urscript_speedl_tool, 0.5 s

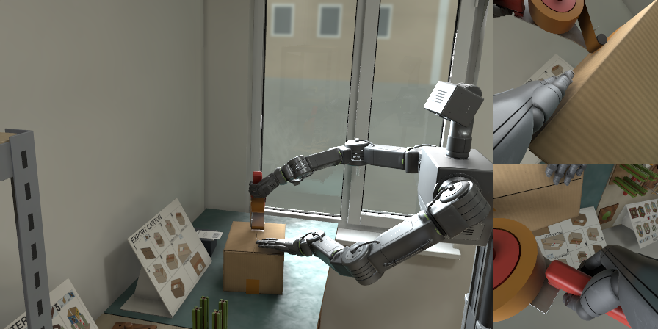R 27 556 1686, -76 17 62, -41 60 -68, 0, tips 14 30 102, 18 44 103, 3 31 92, -8 25 87, -17 30 81. L 124 790 1591, -39 88 26, 74 47 -48, 23, tips 46 -87 63, 23 -119 83, 4 -127 89, -15 -124 80, -34 -103 72. Base. Camera 1714, 1 26 96, 100 -2 0

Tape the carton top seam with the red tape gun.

speedl(in_tool([-0.034, 0.080, -0.053, 0.06, -0.03, -0.09]), a=5) # right
rq_move(253) # right
set_thumb([0.000, 0.000, 0.000]) # right
set_index([0.000, 0.000, 0.000]) # right
set_middle([0.000, 0.000, 0.000]) # right
set_ring([0.000, 0.000, 0.000]) # right
set_little([0.000, 0.000, 0.000]) # right
speedl(in_tool([0.029, 0.040, 0.010, 0.00, -0.03, -0.05]), a=5) # left
rq_move(182) # left
set_thumb([-0.001, -0.002, -0.001]) # left
set_index([0.000, 0.000, 0.000]) # left
set_middle([0.000, 0.000, 0.000]) # left
set_ring([0.000, 0.000, 0.000]) # left
set_little([0.000, 0.000, 0.000]) # left
set_base([0.000, 0.000, 0.000])
